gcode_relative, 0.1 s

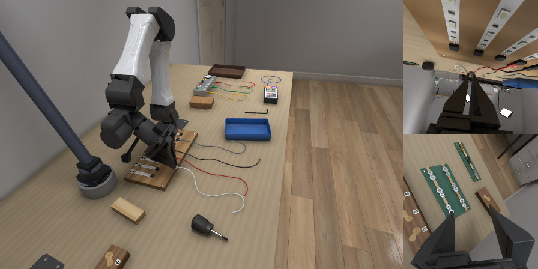R 315 -355 110, 54 43 -73, 84 -22 49, 75. L 187 118 46, 74 10 -66, -13 99 0, 9. Camera 484 -270 512, -36 71 -60, 91 41 -6

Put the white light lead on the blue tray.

T2 G91 G1 X0.9 Y0.4 Z1.3 A0.0 B0.0 C0.0 S0.0
